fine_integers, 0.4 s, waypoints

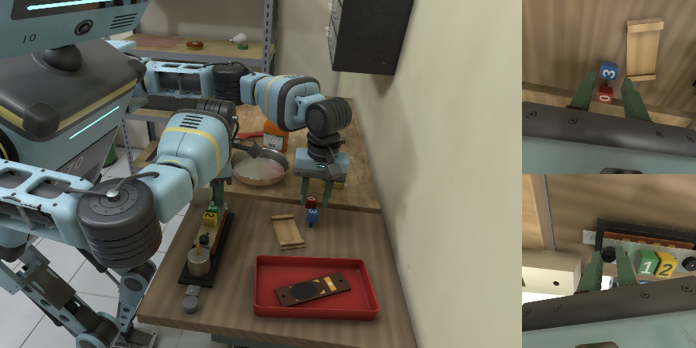R 435 25 68, 0 0 -100, 45 -89 0, 20. L 659 61 84, 0 0 -100, -100 -9 0, 39. Base. Camera 655 -587 563, -16 82 -55, 97 22 4
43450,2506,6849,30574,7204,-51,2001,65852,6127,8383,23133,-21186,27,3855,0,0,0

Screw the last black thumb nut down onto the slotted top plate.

43466,2502,6860,30661,-6498,-80,1512,65840,6126,8372,23134,-21184,25,3855,7,-2,-1
